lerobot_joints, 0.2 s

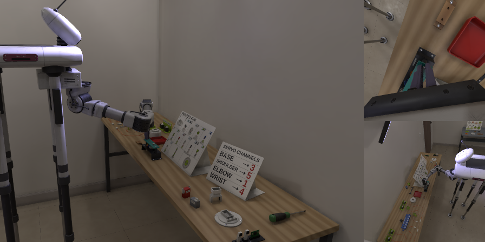R joints 43 76 -91 115 -103 95 120, 668 114 88, 0 0 -100, 76 65 0, 8. Torso joints 657. Base. Camera 3 -1717 741, 43 86 -27, 90 -44 3
{"j1.pos": 43.4, "j2.pos": 76.2, "j3.pos": -91.3, "j4.pos": 114.7, "j5.pos": -103.0, "j6.pos": 94.7, "j7.pos": 120.2, "grip.pos": 7, "t1.pos": 657.2, "forward.pos": 0.0, "left.pos": 0.0, "turn_left.pos": 0.0}

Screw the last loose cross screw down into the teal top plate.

{"j1.pos": 43.4, "j2.pos": 73.8, "j3.pos": -89.5, "j4.pos": 114.7, "j5.pos": -104.5, "j6.pos": 97.3, "j7.pos": 148.3, "grip.pos": 0, "t1.pos": 656.1, "forward.pos": 0.0, "left.pos": 0.0, "turn_left.pos": 0.0}
